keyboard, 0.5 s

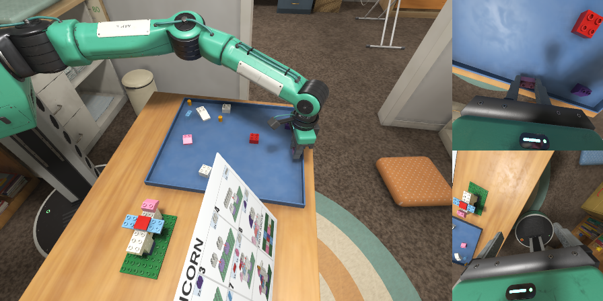R -505 297 137, 0 100 0, -87 0 -49, 110. L 202 576 475, 1 100 1, -3 -1 100, 31. Base. Camera 1398, -2 77 64, 100 3 0

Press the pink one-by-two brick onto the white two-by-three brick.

L> a66 r39 w7 q9 x10
